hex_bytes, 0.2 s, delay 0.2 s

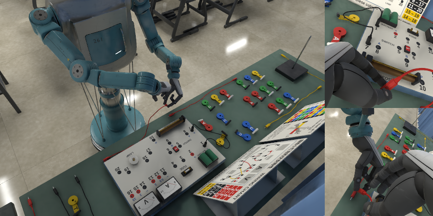R -3 804 737, -13 98 15, 84 3 54, 25, tips 15 26 124, 23 66 126, 6 67 125. L 35 905 784, -59 52 -62, -81 -36 47, 1, tips 15 -35 125, 16 -58 126, 7 -44 67. Base. Camera 1026, 1 77 64, 100 -1 0

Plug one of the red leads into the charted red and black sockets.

800800800800800800BB080080080080080080080080080081A87B87D7CD97274BFFF800800800800800800800800800800800800
